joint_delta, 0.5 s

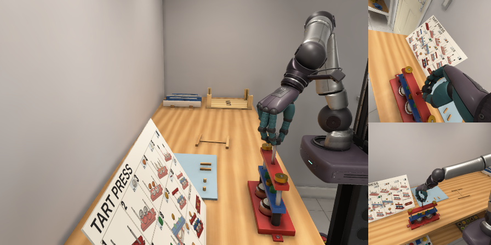R joints 26 17 90 104 -45 46 48, 362 358 214, 1 3 -100, 82 57 2, 20, tips 16 27 124, 24 62 126, 7 62 125, -11 43 56, -22 42 51. Torso joints 566. Base. Camera 540 1051 488, 8 -94 -32, -100 -9 0

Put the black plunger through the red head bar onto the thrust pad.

R495499493506497493505485t502521494i498489496m499490496r500500500l500500500 B500500500
